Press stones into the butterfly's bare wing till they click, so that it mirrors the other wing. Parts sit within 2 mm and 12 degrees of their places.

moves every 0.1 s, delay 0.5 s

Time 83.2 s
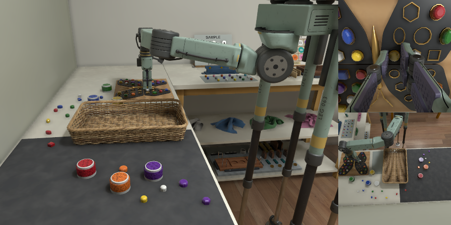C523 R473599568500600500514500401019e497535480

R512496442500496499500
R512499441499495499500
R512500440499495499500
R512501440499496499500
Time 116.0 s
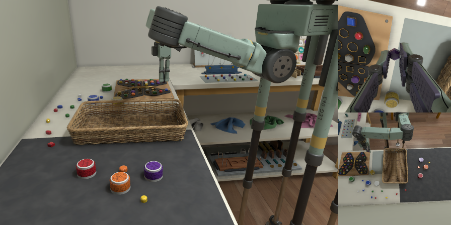C523 R494581538501600499529499404016e500519445

R496530510501505500500
R498518502
R499507499
R499501499
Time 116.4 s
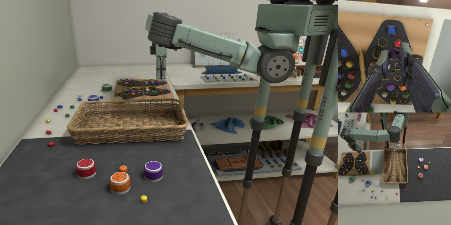C523 R490589562500600499518499402016e497526472

hold
hold
hold
R501505500
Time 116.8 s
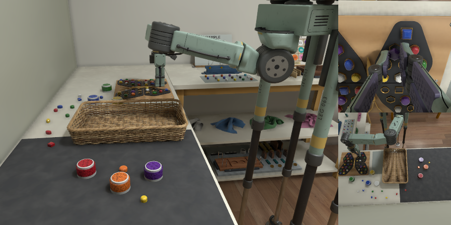C523 R489597565500600500513500401016e496531475

R501510500
R501511500
R500509500
R500511500
R500513500
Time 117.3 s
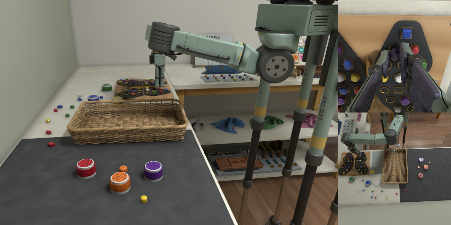C523 R489597565500600500513500401016e496531475

R500513500
R500512500
R500507500
R500503500
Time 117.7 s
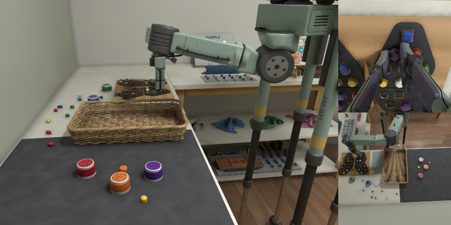C523 R490601565500600500513500401016e496532475

R500502500
hold
hold
R500502500500501500510
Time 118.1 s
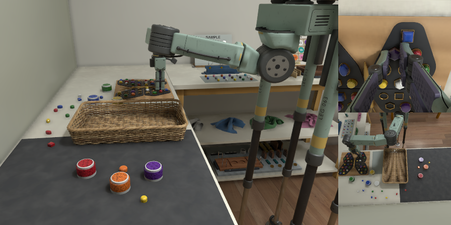C523 R490601565500600500513500401016e496533475

R500502500500501500505
hold
hold
hold
hold
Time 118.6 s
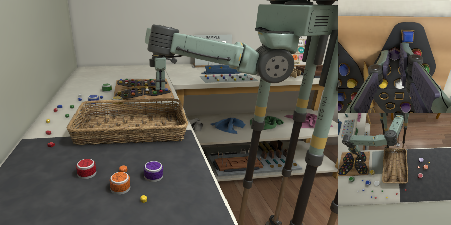C523 R490601565500600500513500401017e496533475

R500490500500499500500
R499478498500499500512
R498464491500499500500
R498457481500498500500
R496462466500497500500
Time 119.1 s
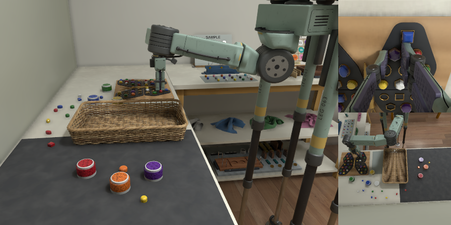C523 R490602565500600500512500401021e496533475

R495474454
R493487446499498500500
R493495444499498500500
R493499444499498499500
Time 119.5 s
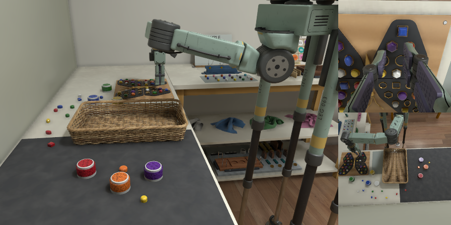C523 R489591562500600500514500401031e496529473

R493500443500498499500
R493501442500497499500
R494501443
R493501442499498500500
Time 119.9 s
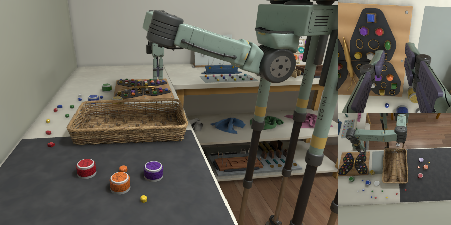C523 R486581540499600500518500402033e498521450

R493500444499498500500
R493500443499497499500
R493500443
R493500444499498500500
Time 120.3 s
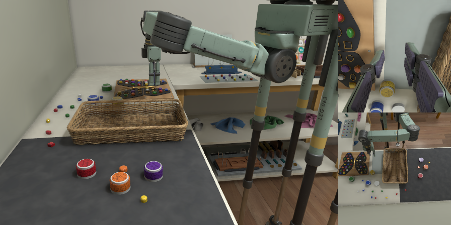C523 R484581520500600501521501402033e502522434

R493500444500497500500
R493501443
R493501444499498500500
R493500444499498500500
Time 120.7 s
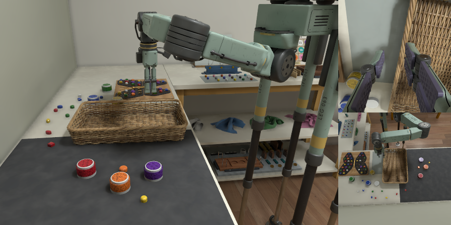C523 R481581493500600500524500403033e514523409

R493499443499497500500
R493500444
R493500443499498500500
R493500443500497500500
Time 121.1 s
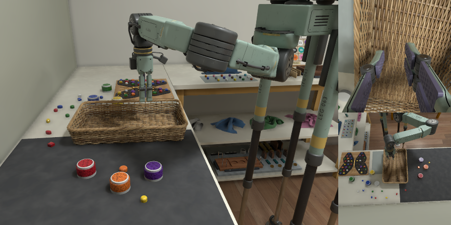C523 R478582473500600501527501404033e524525397

R493500442500497500500
R493500444499498500500
R493500444499498500500
R493502445499498500500
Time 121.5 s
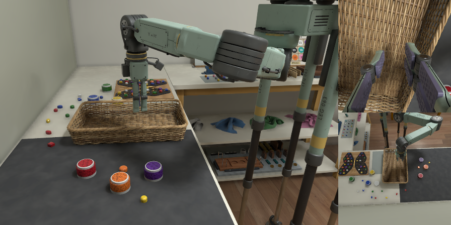C523 R475581450500600500530500404033e537528386

R493505444499497500500
R494516451
R495528458500498500500
R497532475500498500500
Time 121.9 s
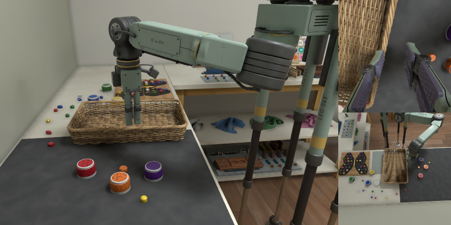C523 R472581423500600500533500406033e550531378

R499527489
R500516499499499501500
R500506500
hold
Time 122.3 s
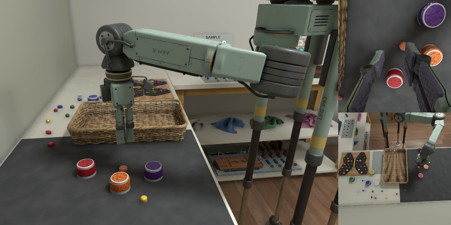C523 R470586404500600500536500407033e554533376

hold
R500512501500498500500
R500524501500496500500
R500526501500496500500
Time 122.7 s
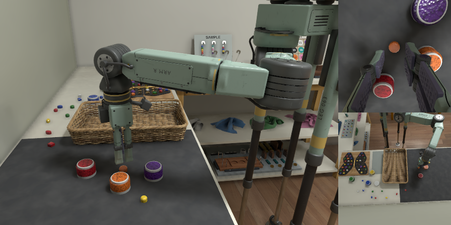C523 R469595400500600500538500407033e556539375

R500517500
R500508500
R500504500
hold
hold
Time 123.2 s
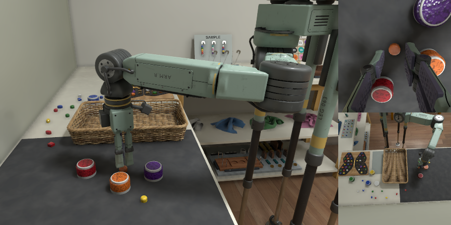C523 R469601400500600500541500409033e556542375

R500499500500500500467
hold
hold
hold
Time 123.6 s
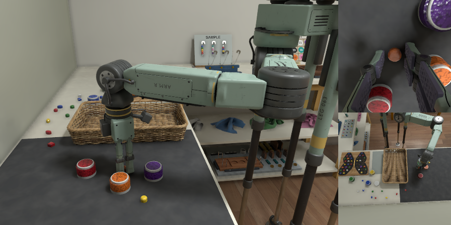C523 R469604400500600500542500409033e556544375

hold
hold
hold
hold
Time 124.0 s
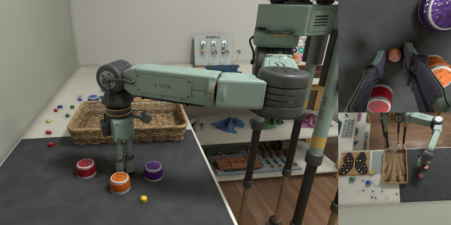C523 R469604400500600500542500409021e556544375

R500485500
R500468501
R500457506500501500500
R501456514
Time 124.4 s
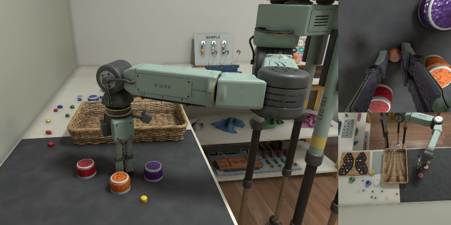C523 R469604400500600500542500409020e556544375

R502463530500502499500
R504473545500503499500
R504484556500504500500
R504494559500503500500
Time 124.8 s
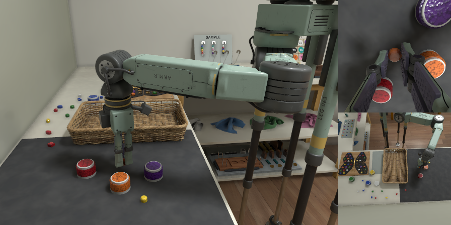C523 R469596400500600500542500409020e556540375

R505499559501503500500
R505500559501503500500
R505500559501503500500
R505500560500503500500
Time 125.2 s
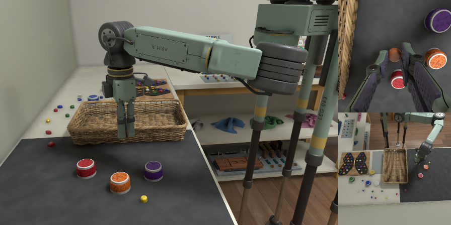C523 R471582417500600499538499408020e551531378

R505500561500503500500
R504500559501503500500
R504501559501503500500
R505501559501503500500
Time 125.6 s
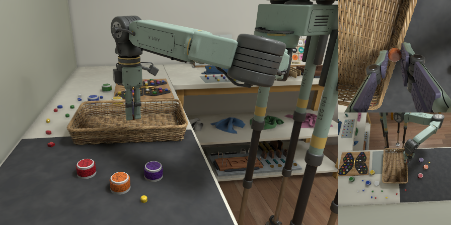C523 R473581442500600500534500406020e541529383

R505500559500503500500
R505500560501503500500
R505500561501503500500
R505500561501503500500
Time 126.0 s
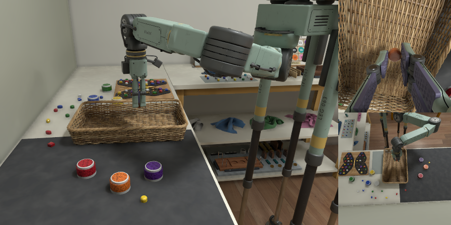C523 R475581467500600499530500405020e527526394

R505499560500503500500
R505500560500503500500
R505500560501503500500
R504500559501503501500
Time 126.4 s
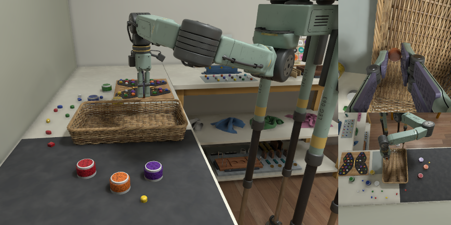C523 R477582488500600500527500404020e517525405

R505500560501503501500
R505500559501503501500
R505502560501503500500
R504508558500503500500
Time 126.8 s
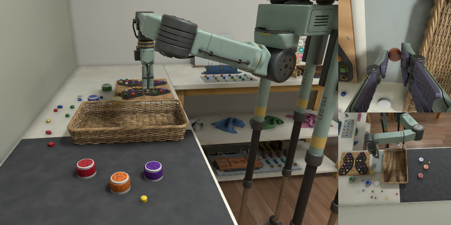C523 R479582513501600499522499403020e505523424

R504520552500503500500
R503532541501503501500
R501535525
R500530510501502501500
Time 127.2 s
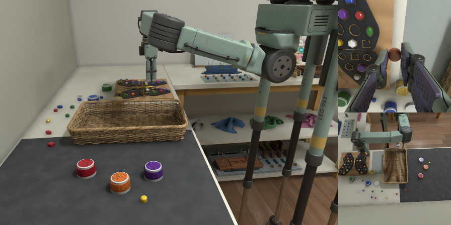C523 R481582541500600500518500402020e497524452

R499517501
R500506499
hold
hold
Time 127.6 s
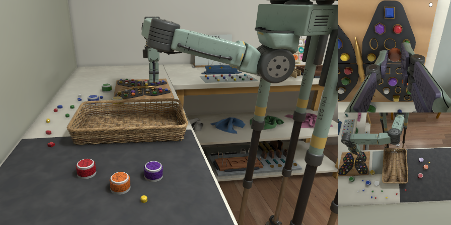C523 R483593559500600499514499401020e496530469

R499505499
R499510498
R500511499
R500509499
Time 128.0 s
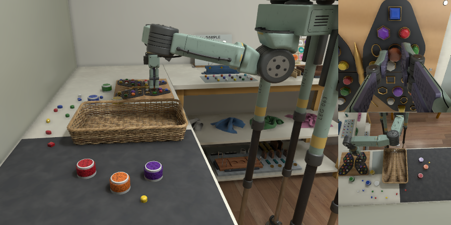C523 R483597559500600500513500401020e495532469

R500510500
R500513500
R500513499
R500512499
R500508499
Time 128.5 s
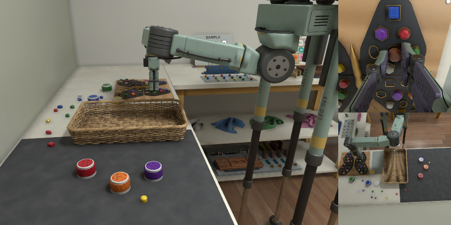C523 R482600559500600500513500401020e495534469

R500503499
R500502499
hold
hold
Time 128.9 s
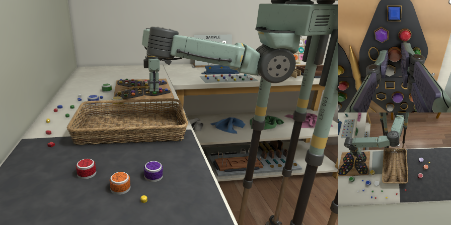C523 R483601559499600500513500401020e495534469

R500502499500500499510
R500502499500500499506
hold
hold
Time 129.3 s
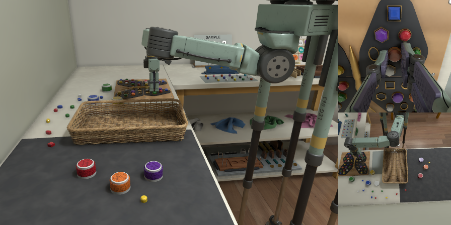C523 R483601559500600500513500401020e495534469

hold
hold
R500488500500499501500
R500475498
R500461489500497500500
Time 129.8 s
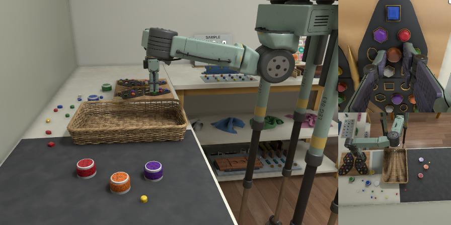C523 R482602558501600500513500401026e495534469

R500457477499496500500
R500463462500496500500
R501477450500496499500
R501489441500495499500e508488444
R501496439499495499500
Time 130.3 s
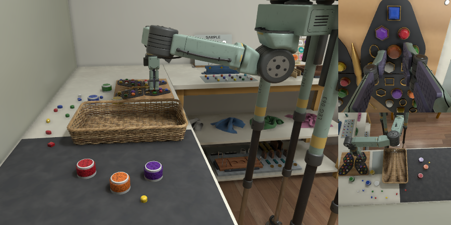C523 R483595558500600500514500401026e496530467

R502500440499496500500
R502501440499496499500
R501500439500496499500
R501500439500496499500
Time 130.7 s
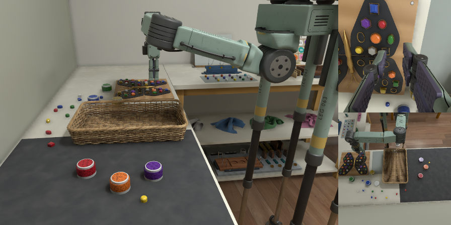C523 R483582541500600500520500402026e498522448

R501501438499496500500
R502501439499496500500
R501501440499496499500
R501500439499495499500
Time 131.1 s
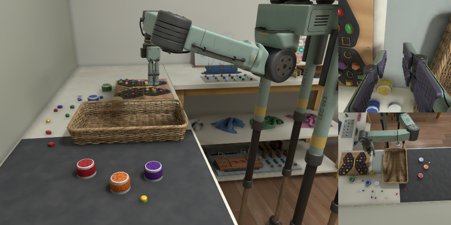C523 R483581516500600500526500404026e505521425

R501500440499495499500
R502500440500496500500
R501500439500496500500
R502501439499496500500
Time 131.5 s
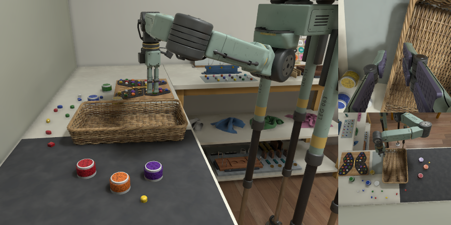C523 R484581491499600500532501405026e518523404

R501500439499495500500
R501500439499495500500
R501500439500496499500
R501500440499496499500
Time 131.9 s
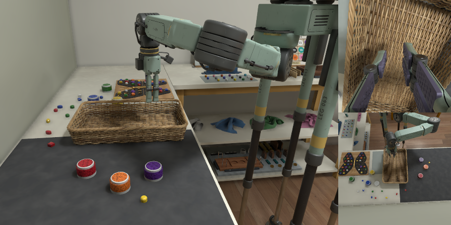C523 R484581467500600501538501407026e535526388

R501500440499496500500
R502500440499496500500
R502500440500495500500
R501500441500495500500
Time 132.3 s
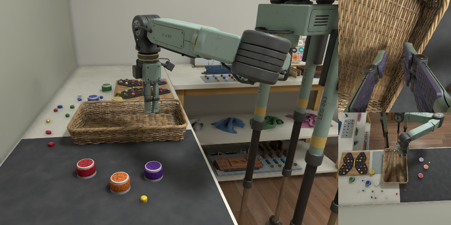C523 R485581445499600500543501410026e548528380

R501500440499496500500
R501501440499496500500
R501503440499496500500
R501508443499496500500
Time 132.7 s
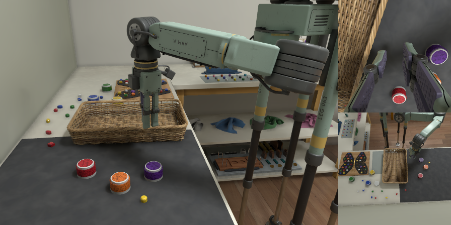C523 R486581417500600500549500413026e566532373

R501521449499496500500
R500532459499496500500
R500535476499496500500
R499530490499497501500
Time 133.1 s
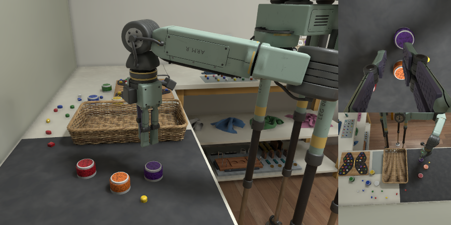C523 R486581392500600501554501416026e574534372

R499518499499498501500
hold
R500501501
hold
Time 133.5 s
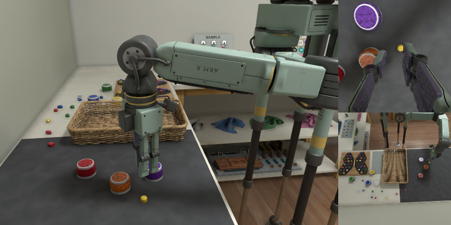C523 R487591372501600500559500419026e576540371

R500502500500499500500
R499509499500492500500
R498516499500486500500
R498517499500489500500
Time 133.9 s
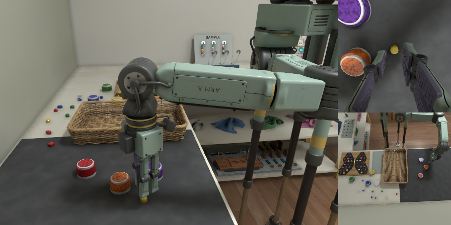C523 R486597371500600500561500421026e577542371

R499514500500495500500
R500508500
R500504500
hold
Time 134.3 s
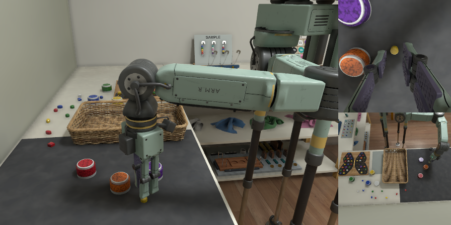C523 R486599371500600500566500425026e576544370

hold
R500500500500500500473
hold
hold
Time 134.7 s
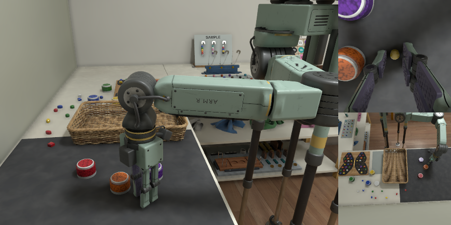C523 R486604371500600500572500430026e576545370

hold
hold
hold
hold
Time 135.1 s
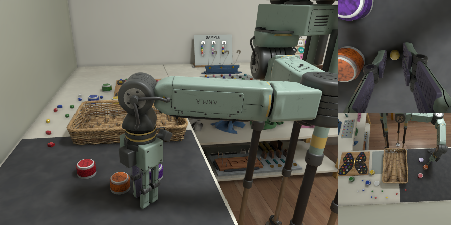C523 R486604371500600500571500430023e576545370

hold
R500484500
R500468501
R500457505
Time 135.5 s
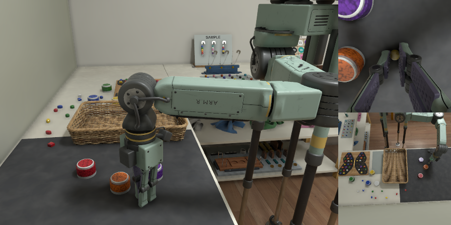C523 R486604371500600500572500430014e576545370

R499459513
R496464529500501500500
R494471544
R494483554500502500500
